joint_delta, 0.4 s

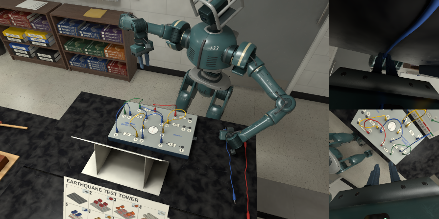R joints 114 52 -83 107 -65 102 -15, 401 -200 1170, 4 14 -99, 97 -25 0, 26. L joints 60 64 -95 93 -62 88 -130, 259 291 815, -68 -40 -62, 50 -86 0, 11. Torso joints 407. Base. Camera 1158 446 1883, -57 -38 -73, -58 82 2

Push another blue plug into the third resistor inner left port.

R500500500499500500499500 L564499526603450529578489 B500500500
